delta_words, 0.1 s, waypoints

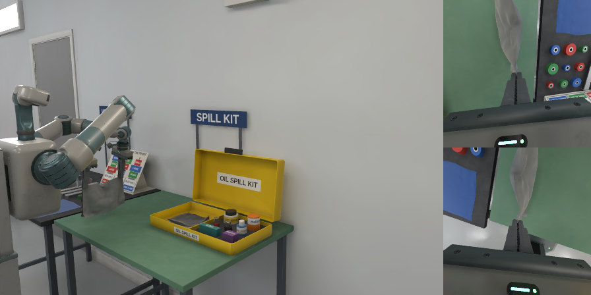R -727 499 1875, -15 98 10, 81 18 -56, 2. L -593 495 2074, -16 98 12, -81 -20 55, 2. Base. Camera 697, 0 16 99, 100 1 0

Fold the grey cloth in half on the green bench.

R left 1 down 28 near 8 tipaway 1 cw 7 tipleft 2 close 1 L right 29 down 27 near 18 tipaway 2 cw 7 tipleft 3 close 1 B500500500
